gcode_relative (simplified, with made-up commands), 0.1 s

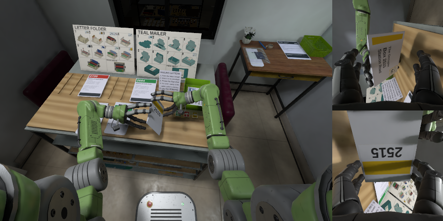R 553 37 131, 5 90 -43, 7 43 90, 115, tips 19 -67 147, 18 65 147, -18 65 147, -18 -66 147. L 470 97 144, 0 -97 -26, -3 26 -96, 126, tips 18 75 147, 18 -74 146, -18 -74 147, -18 74 147. Base. Head 0 55. Camera 105 1 723, 57 0 -82, 0 -100 0

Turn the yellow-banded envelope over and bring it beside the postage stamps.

T1 G91 G1 X0.4 Y-4.1 Z5.2 A5.4 B-0.9 C0.8 S100.4
T2 G91 G1 X0.4 Y-8.1 Z2.9 A-3.9 B-0.3 C-0.1 S126.1
